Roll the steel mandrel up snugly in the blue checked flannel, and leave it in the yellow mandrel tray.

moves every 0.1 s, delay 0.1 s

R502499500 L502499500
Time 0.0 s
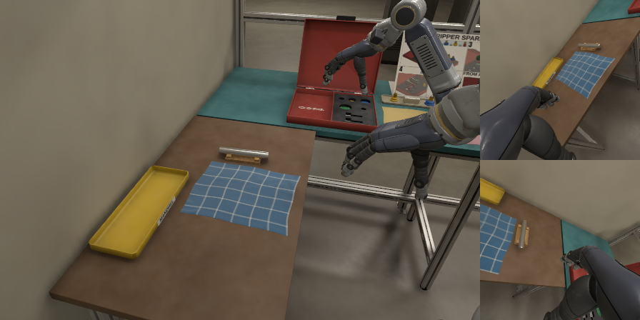C534 R580586474500600500424500565096t515488623i521606624m504606625r487607622l472604602e642595434 L566582362500600500576500435096t515512623i521394624m504394625r487393622l472396602e583589293

B502500501
B509500505
B517499510
B525499515
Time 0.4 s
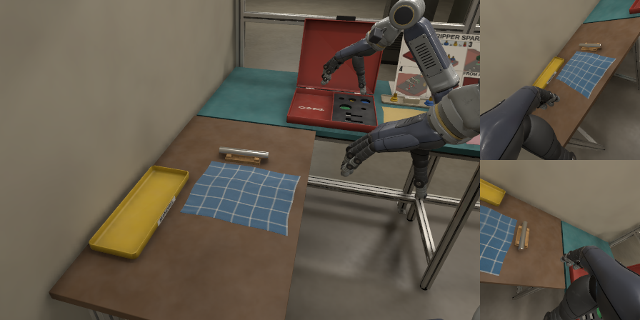C534 R578586474500600500423500564096t515488623i521606624m504606625r487607622l472604602e640595434 L565581361500600501577500436096t515512623i521394624m504394625r487393622l472396602e582589294

B533499520
B540499523
B545499526
B549499529
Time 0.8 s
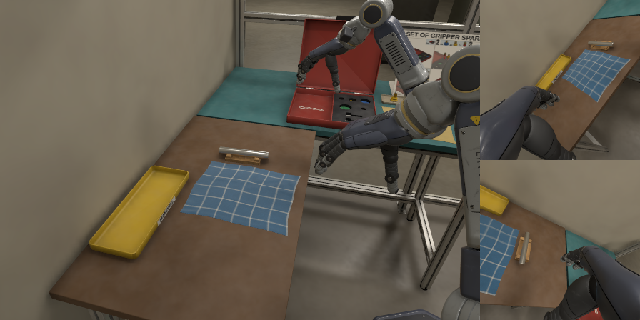C534 R559586478500600500420500559096t515488623i521606624m504606625r487607622l472604602e626595441 L552582365500600500581500441096t515512623i521394624m504394625r487393622l472396602e576589297

B552499531
B553499532
B553500532
B552500531
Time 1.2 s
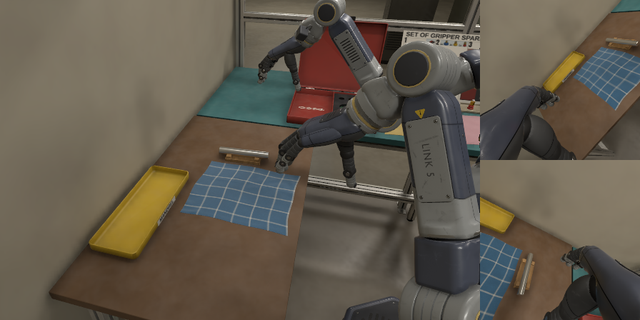C534 R530586480500600500414500551096t515488623i521606624m504606625r487607622l472604602e601595450 L535582367500600500586500449096t515512623i521394624m504394625r487393622l472396602e566589302

B550499529
B546499527
B541499525
B535499521
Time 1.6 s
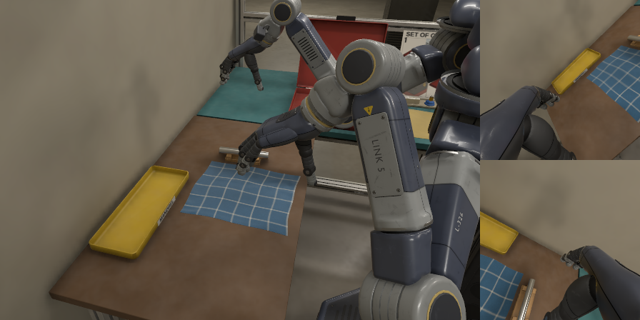C534 R504587480500600500410500543096t515488623i521606624m504606625r487607622l472604602e577595456 L519582368500600500590500457096t515512623i521394624m504394625r487393622l472396602e555589306

R503499500 B528499516
B520499512
B512499507
hold
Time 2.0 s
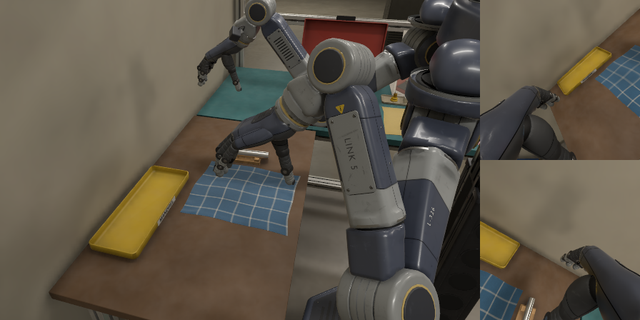C534 R490587479501600500408500539096t515488623i521606624m504606625r487607622l472604602e562595459 L510582368500600500592500461096t515512623i521394624m504394625r487393622l472396602e548589308

hold
hold
hold
hold
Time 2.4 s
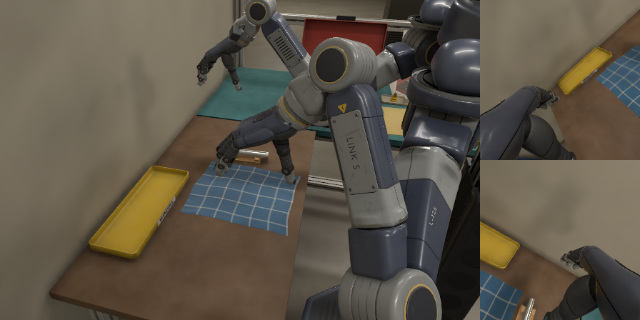C534 R491586479500600500408500539096t515488623i521606624m504606625r487607622l472604602e561595459 L511581368500600500592500461096t515512623i521394624m504394625r487393622l472396602e548589308

hold
hold
hold
hold
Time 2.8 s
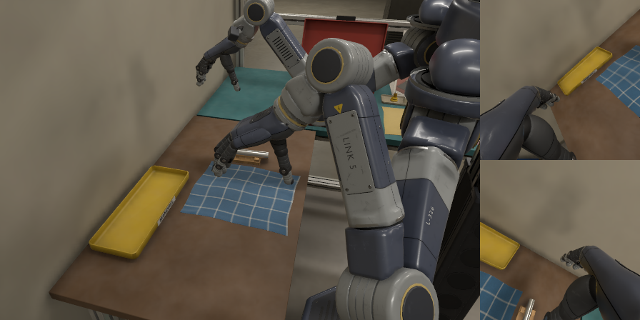C534 R490587479500600500408500539096t515488623i521606624m504606625r487607622l472604602e561595460 L510582368500600500592500461096t515512623i521394624m504394625r487393622l472396602e548589308

hold
Ri501500500r500487501l500497502
Ri502500500m501500500r500460494l502476507
Ri502500500m502500500r502440468l506444494
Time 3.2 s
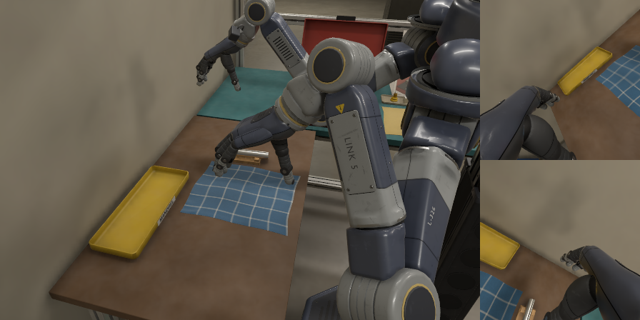C534 R490586479500600500408500539096t515488623i522605624m504606625r487598622l472602604e561595460 L510582368500600500592500461096t515512623i521394624m504394625r487393622l472396602e548589308

Rr503450451l507440465
Rr503477455l504464454
Rl501492468
Rl500501486
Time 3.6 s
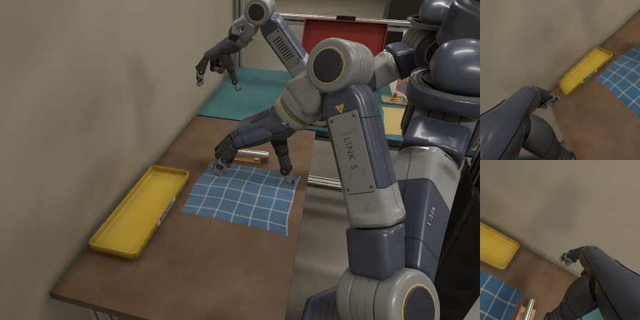C534 R490586479500600500408500539096t515488623i523606624m506606625r490540572l478538568e561595460 L510582368500600500592500461096t515512623i521394624m504394625r487393622l472396602e548589308

Rr500500497
Rl501500497
Li501500500r500513502l500503502
Li502500500m501500500r501546492l502524507
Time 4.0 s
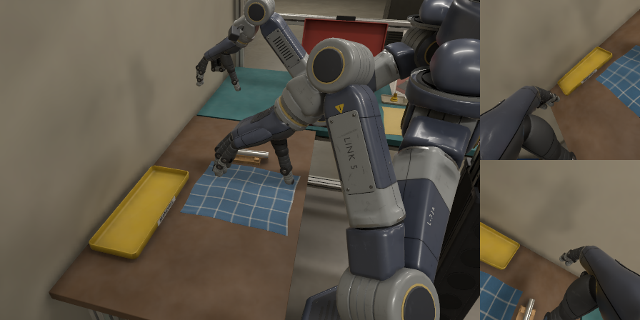C534 R490586479500600500408500539096t515488623i523606624m506606625r490540567l479539560e561595460 L510582368500600500592500461096t515512623i521394624m504394625r487394622l472396602e548589308

Li502500500m502500500r502561468l506556494
Lr502548450l507560465
Lr502520459l504536454
Ll501508468
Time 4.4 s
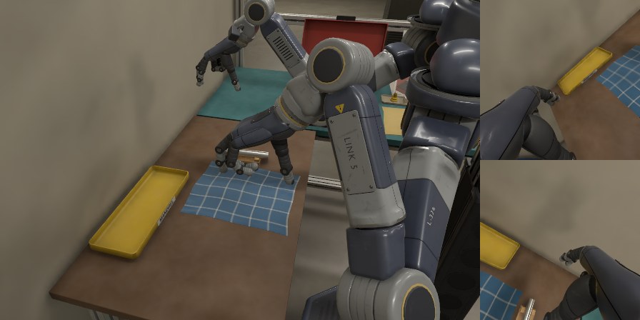C534 R490586479500600500408500539096t515488623i523606624m506606625r490540566l479539560e561595460 L510582368500600500592500461096t515512623i523394624m506394625r490459582l478460583e548589308

Ll500499486
Rt500502501i500497501m500498500 Lt500499501i500503501m500502500r500500494
R504505502500495500500t500510501i500487501m500490500 L502503501t500490501i500513501m500510500l501500497
R508513504500489500500t500511501i500486501m500488500 L503507502t500488501i500514501m500512500e507504498
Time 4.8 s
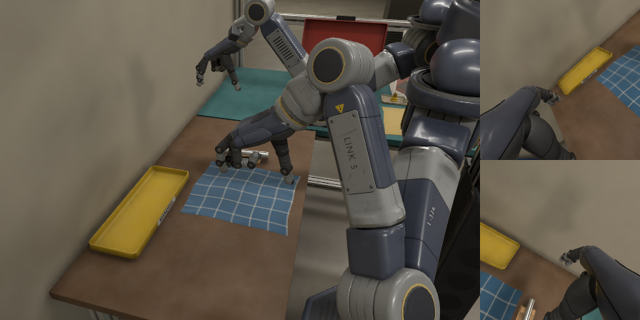C534 R490587479500600500407500538096t515489623i523604625m506605625r490540566l479539560e561595460 L510582368500600500592500461096t515511623i523396625m506395625r490460568l479461561e548589308

R513521506500482500500t500514501i501489500m500488500 L504512503500499500500t500485501i501511500m500512500e513504495
R516527508500475500500t500512500i501490500m500488500 L505516503t500487500i501510500m500512500e518504493
R517531509499473500500t500512500i500489500m500488500 L506521504500499500500t500487500i500511500m500512500e522506493
R518531508499472500500t500511500i500490500m500488500 L507525504500499500500t500487500i500511500m500512500e523514498
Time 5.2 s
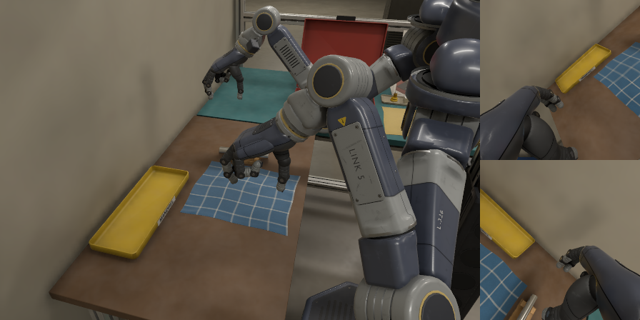C534 R496597482501600501400501508066t515506625i524586626m506588625r490540566l479539560e566603463 L512588369501600500593500462065t515493624i524414626m506412625r490460566l479461560e553590306

R518531508500472500500t500506500i500498500m500497500r500500499l500500499 L507528504500498501500t500488500i500511500m500512500
R517532509500472500500t500499500i500499500m500499500l500500499 L507530504500498501500t500491500i500505500m500511500
R516532509499472500500t500501500i500497500m500498500 L508530504500498500500t500498500i500506500m500505500
R516531508499472500500t501514498i499491499m500491498r500501498l500500499 L508530505t500498500m500503500
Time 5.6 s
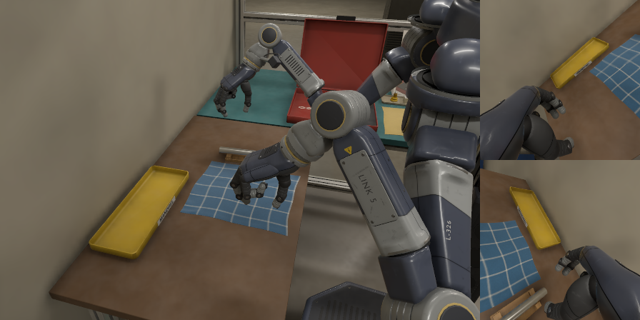C534 R503612485501600501406501465054t515512625i524580626m506582625r490540566l479539559e574610468 L514602370500600500594500465039t515480624i524425626m506427625r490460566l479461560e564599307

R514530507500472500500t500503500i500499500m500497500r500500501l500500501 L508530505500498500500t500497499i500504499m500502499
R512529506500472500500r500500501l500500501 L508530504t499500500i500501500m501501500
R509528504500472500500 L507529504499499501500t500499500
R507528503500472500500 L507527504499498501500i500499500
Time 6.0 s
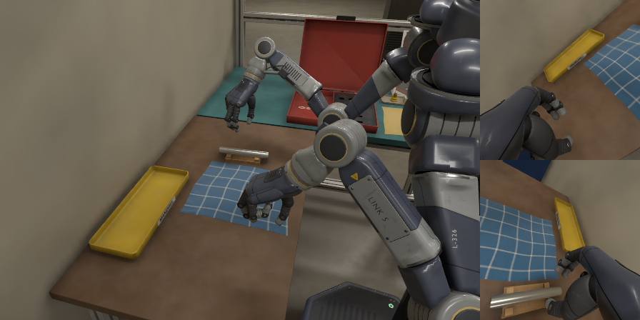C534 R508625488500600500430501429046t515516624i524578626m506578625r490540566l479539560e578613473 L517616372500600500594500467035t515479624i524429625m506428625r490460566l479461560e579610313

R504526502500472500500 L506522504
R502525501500472500500 L505517503
R501521500500477501500 L504514502
R501515500500484501500 L504511501501499500500
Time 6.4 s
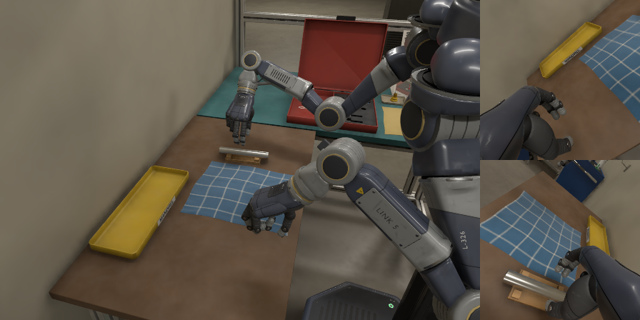C534 R509637488501600500466500406048t515515625i524578626m506578625r490540566l479539560e577611478 L519625374500600499595500469035t515478624i524428625m507428625r490460566l479461560e591613317

R501507500500491500500 L503506500
R501501500 L502502500500500500500
R501500500500499500500
hold
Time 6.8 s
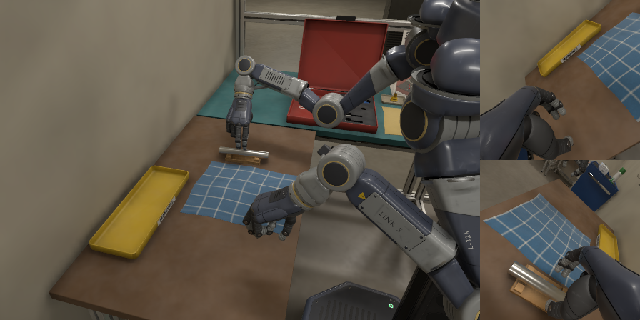C534 R509640488500600500477500403048t515515625i524578626m506578625r490540566l479539560e575609480 L519628374500600500595500469035t515478624i524428625m507428625r490460566l479461560e595612317

hold
hold
R502499500 L502499500
hold
R502499500 L502499500
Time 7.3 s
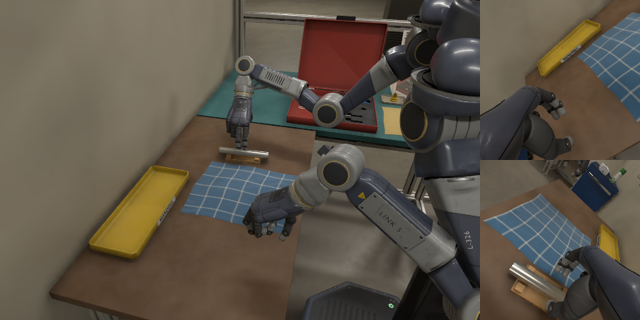C534 R509640488500600500477500403048t515515625i524578626m506578625r490540566l479539560e575609480 L519627374500600500595500469035t515478624i524428625m507428625r490460566l479461560e594612317

hold
hold
R501506499
R501513497
R501516497500501501500
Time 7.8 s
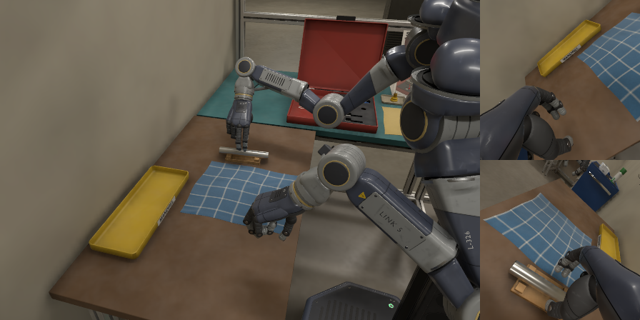C534 R510642488500600500477500403048t515515625i524578626m506578625r490540566l479539560e576609480 L520627374500600500595500469035t515478624i524428625m507428625r490460566l479461560e595612317

R500516499
R501515500500500500500
R501512500
R501507500
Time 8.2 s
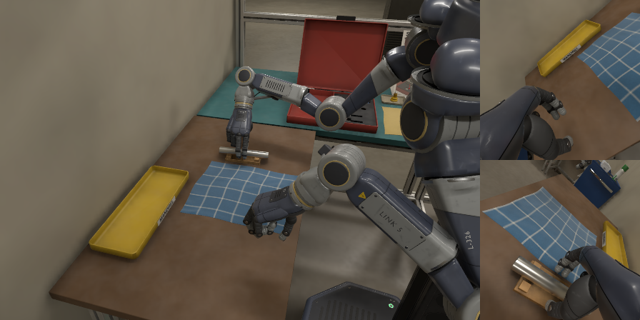C534 R509649487500600500477500403048t515515625i524578626m506578625r490540566l479539560e577611480 L520627374500600500595500469035t515478624i524428625m507428625r490460566l479461560e595612317

hold
hold
hold
Rt500505500i500494500m500495500
hold
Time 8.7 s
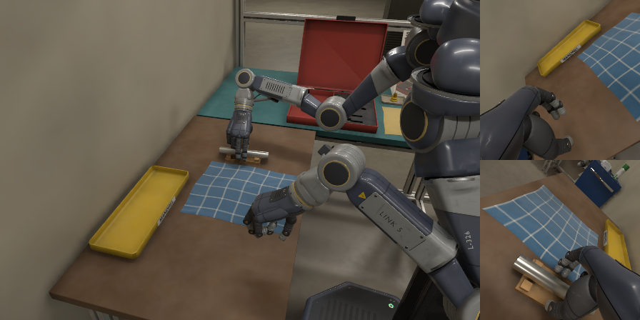C534 R509650487500600500477500403048t515515625i524578626m506578625r490540566l479539560e578611480 L520627374500600500595500469035t515478624i524428625m507428625r490460566l479461560e595612317

Rt500505500i500494500m500495500
Rt500505500i500494500m500495500
Rt500505500i500494500m500495500
Rt500505500i500494500m501495500
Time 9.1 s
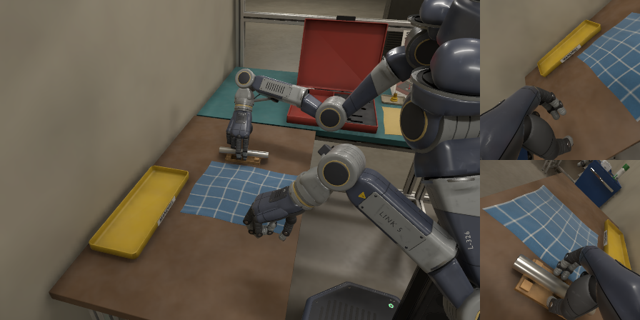C534 R509650487500600500477500403033t515522625i524570626m506571625r490540566l479539560e578611480 L520627374500600500595500469035t515478624i524428625m507428625r490460566l479461560e595612317

Rt500505500i500494500m501495500
Rt500505500i500494500m500495500
Rt500505500m500495500
Rt500501500i500499500m500495500
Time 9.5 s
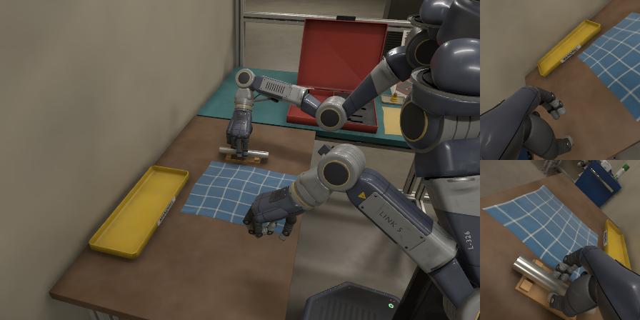C534 R509650487500600500477500403022t515527625i524564626m506564626r490540566l479539560e578611480 L520627374500600500595500469035t515478624i524428625m507428625r490460566l479461560e595612317

Rt500507498i499494498m500497499
Rt501518494i498489496m499493496r500500498l500500498
Rt502528490i498485495m499488494r500500497l501500497
Rt503529489i498484494
Rm499487494r500500497l501501497
Rr500500497
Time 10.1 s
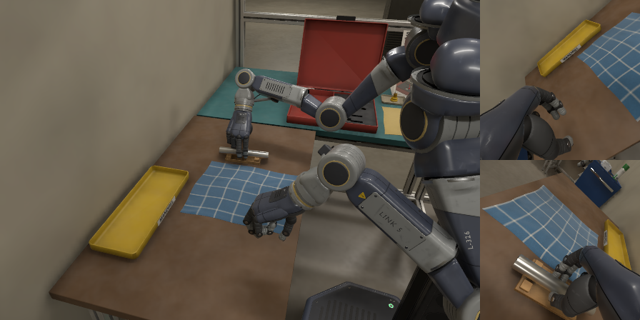C534 R509650487500600500477500403019t515529624i524563626m506563625r490540563l479539557e578611480 L520627374500600500595500469035t515478624i524428625m507428625r490460566l479461560e594612317

Rl500500498
R501494500r500500497l500500498
R501486500
R501478500r500501497l500501498
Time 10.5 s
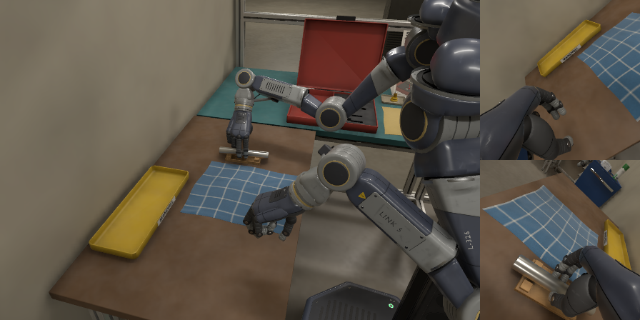C534 R510650487500600500477500403019t515529624i525562626m506563625r491540560l479540554e578611479 L520627374500600500595500469035t515478624i524428625m507428625r490460566l479461560e595612317

R501476500
R501480499
R501489499r499501499l500501498
R501495500
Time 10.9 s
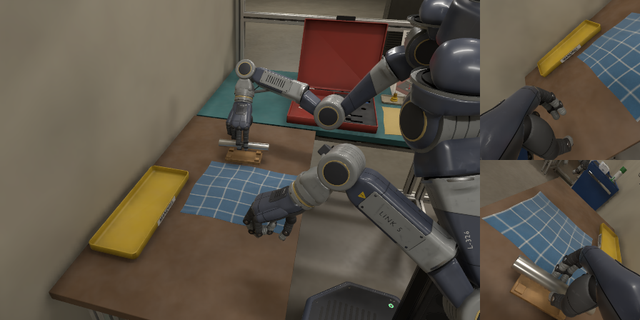C534 R509642487500600500477500403019t515529624i525562626m506563625r491541558l479540552e576610480 L520627374500600500595500469035t515478624i524428625m507428625r490460566l479461560e595612317

hold
Ri497484494r500501499
R502497496500504500500
R504496489500510500500
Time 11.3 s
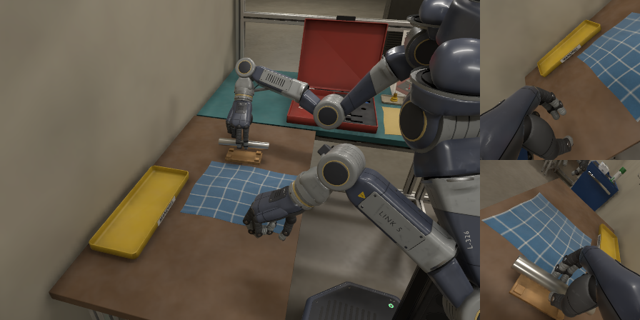C534 R509641487500600500476500403019t515529624i525562626m506563625r490542556l478541551e576610480 L519627374500600500595500469035t515478624i524428625m507428625r490460566l479461560e595612317

R506495481500517500500e514517480
R507493475500524501500e520521474
R508494472500528501500
R508496471500529500500
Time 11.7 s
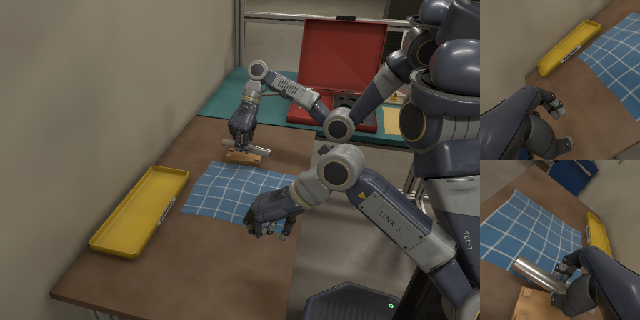C534 R511640478500600500448500414019t515529624i525562626m506563625r490542556l478541551e582617472 L520627374500600500595500469035t515478624i524428625m507428625r490460566l479461560e594613317

R508498471500529500500
R508500471500528500500
R508501471499528500500
R507502471499529500500
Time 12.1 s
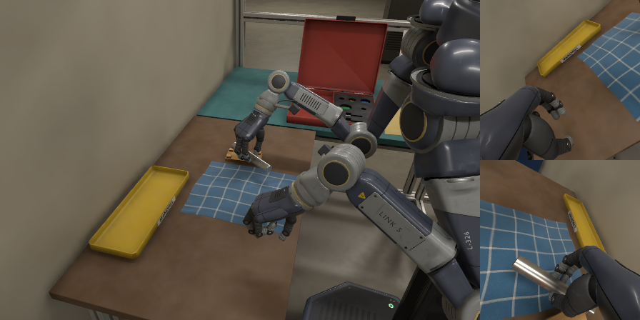C534 R514641465500600500417500445019t515529624i525562626m506563625r490542556l478541551e596625462 L520627374500600500595500469035t515478624i524428625m507428625r490460566l479461560e594613317

R507503471500529500500
R508503470500529501500
R508503470500529501500
R508503471500529500500
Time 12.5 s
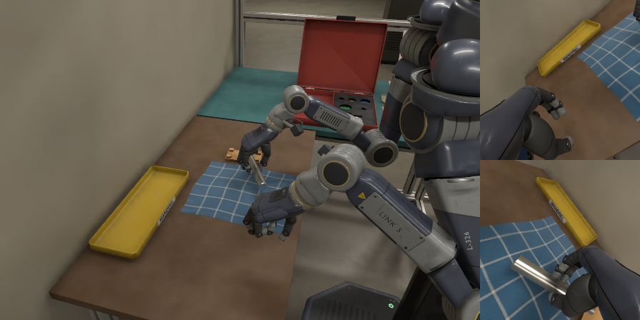C534 R517643451500600500401500487019t515529624i525562626m506563625r490542556l478541551e609629458 L520627374500600500595500469035t515478624i524428625m507428625r490460566l479461560e594613317

R507504473500528500500
R507507475499525500500
R505509482499519500500
R503511491500510500500
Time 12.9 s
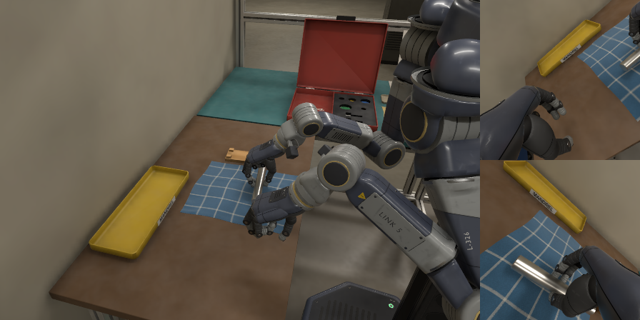C534 R519647440500600500403500526019t515529624i525562626m506563625r490542556l478541551e612629456 L520627374500600500595500469035t515478624i524428625m507428625r490460566l479461560e594613317

R502512497
R502511500
R502507501
hold
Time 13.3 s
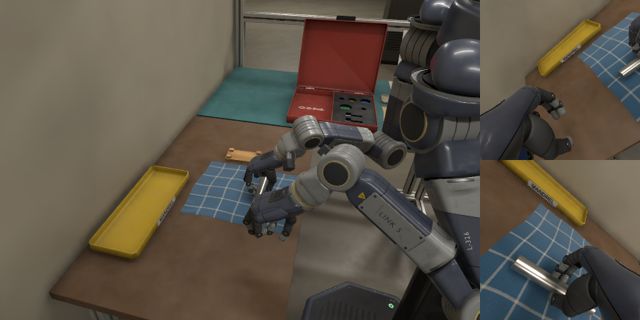C534 R519653438500600500405500531019t515529624i525562626m506563625r490542556l478541551e614629456 L520627374500600500595500469035t515478624i524428625m507428625r490460566l479461560e594613317

R501498500i496483494r500501499
hold
R501498500500501500500
hold
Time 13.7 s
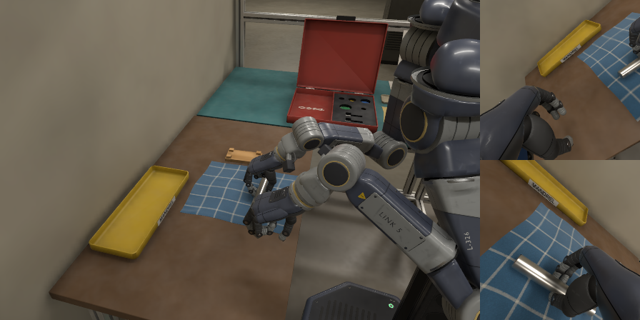C534 R519653438500600500405500531019t515529624i523563626m505563625r490543556l478541551e614630456 L520627374500600500595500469035t515478624i524428625m507428625r490460566l479461560e594613317

hold
R502499501t502515496i499491498m500494498
Rt501500500i500499500m500499500
Rt500498500i500501500m500501500
Rt500498500i500503500m500503500
Rt500497499i500504499m500504499
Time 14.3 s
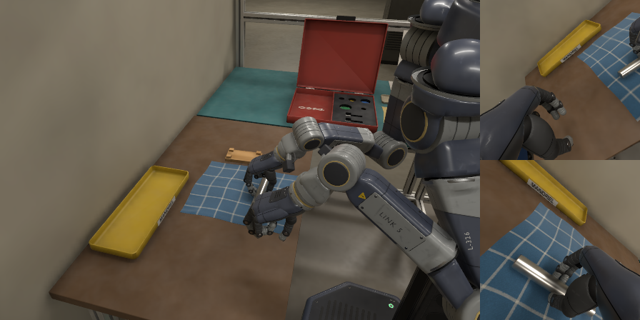C534 R519653438500600500405500532022t515526625i523564626m505564626r490543556l478541551e614629456 L520627374500600500595500469035t515478624i524428625m507428625r490460566l479461560e594613317

Rt500494500i500508500m500507500r500499502l500499501
Rt500495500i500506500r500498506l500498505
Rt500498500r500499504
Ri501501499m501501500r500497504
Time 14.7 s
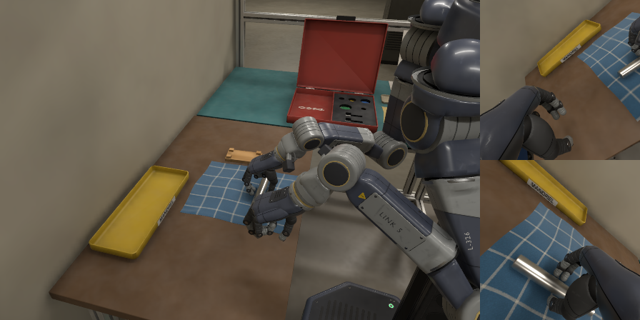C534 R520653438500600500405500532034t515521624i523571626m505571625r490542558l478540552e614629456 L520627374500600500595500469035t515478624i524428625m507428625r490460566l479461560e594613317

Rr500499505l501500502
R501494500 L503501505
R501485500r500501503l500500502 L506506514
R504478503r500500502l500500502 L508511524
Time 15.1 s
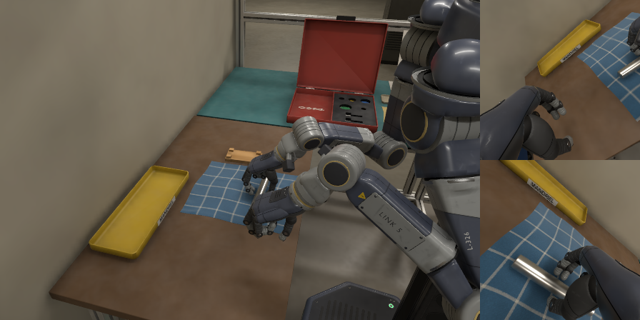C534 R520652438500600500405500532035t515522624i524572625m506571625r490540564l479539556e613629456 L520628374500600500595500469035t515478624i524428625m507428625r490460566l479461560e594613318

R509477507 L510515532
R518483514l500500502 L512518537
R530493524 L512518539e485510513
R537500530 L512518539e484511515
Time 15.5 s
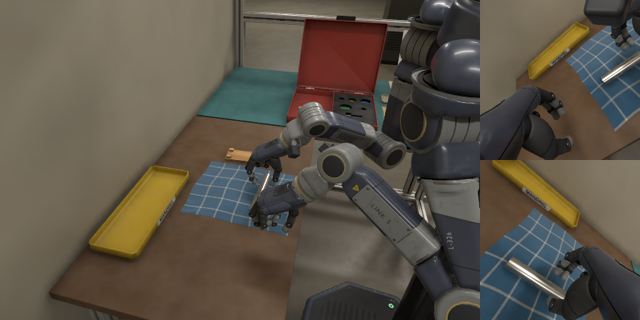C534 R523643441500600500405500532035t515522624i524572625m506572625r490540566l478539559e614630456 L524635387500600500595500469035t515478624i524428625m507428625r490460566l479461560e591617322

R539502531 L513518538e486512518
R537504528500499500500l501500500 L511519532e490510516
R532508524 L508520523e494505509
R523513517 L505520514e496500501
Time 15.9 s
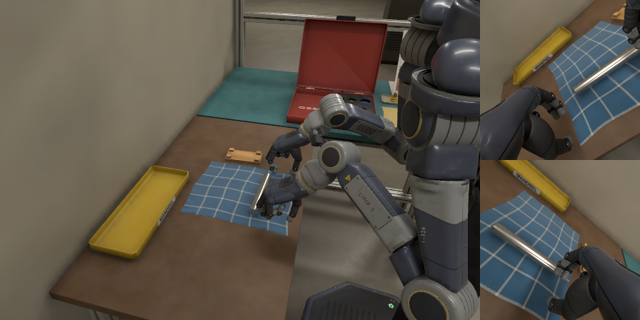C534 R540644454499600500405499531035t515522624i524572625m506572625r490540566l478539560e632630464 L529643403500600500595500469035t515478624i524428625m507428625r490460566l479461560e585621329

R511516508 L502518505
R503517502 L501516500
R501517500 L501515499
R501512500 L501510500
